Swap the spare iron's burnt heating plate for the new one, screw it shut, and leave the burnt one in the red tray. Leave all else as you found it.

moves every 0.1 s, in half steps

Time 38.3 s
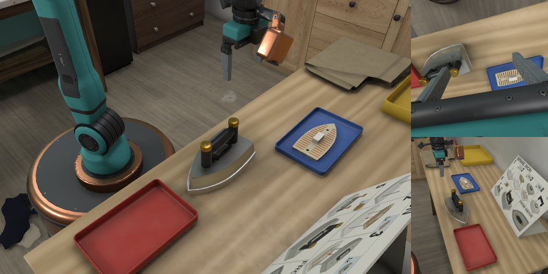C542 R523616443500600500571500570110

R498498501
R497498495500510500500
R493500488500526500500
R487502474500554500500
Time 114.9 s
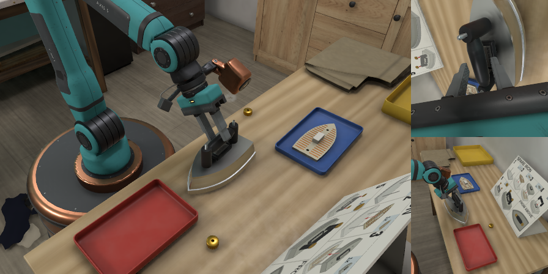C542 R508643407542584466435554553040

hold
hold
hold
R500498500500500500474
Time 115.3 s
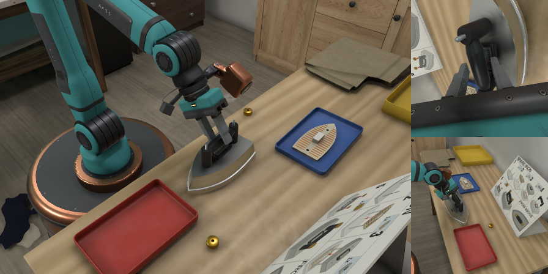C542 R509645406543584466435555553040

hold
hold
R498498501
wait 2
R498480501
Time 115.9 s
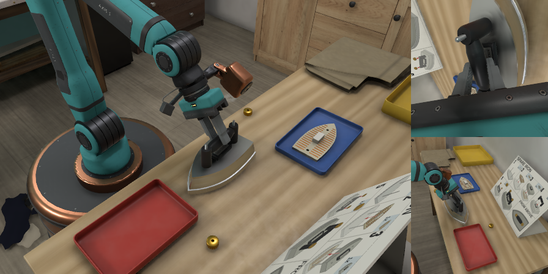C542 R509645406543584466435555553026

R498460501
R500434502
R500414502
R500402500
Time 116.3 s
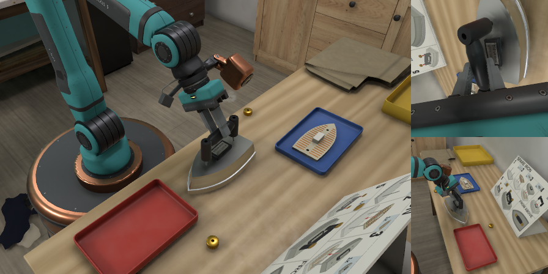C542 R509638406542584466435554553026

R502400500
R518414502
R542438504
R573478513
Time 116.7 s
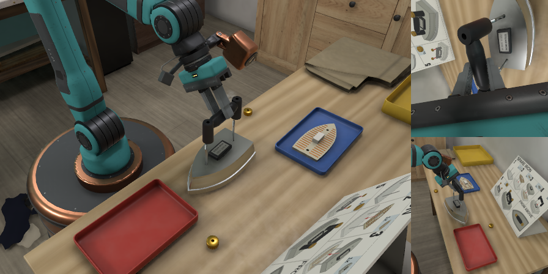C542 R511624406542584466435554553026

R597518525
R606546547500500500500
R601556569
R587558592
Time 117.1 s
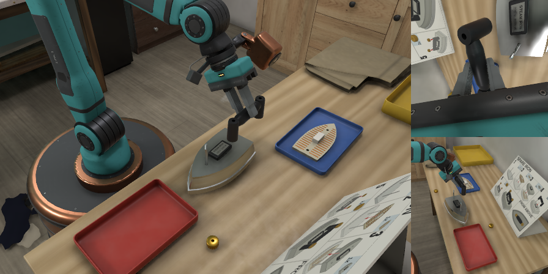C542 R524627410542584466435554553026

R573558609
R563556619
R554558621
R542574602
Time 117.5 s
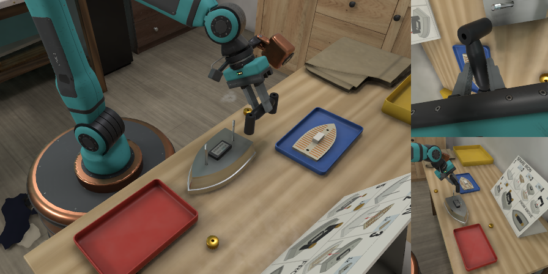C542 R537638428542584465435554553026

R531592577
R518596545
R507586524
R500562510
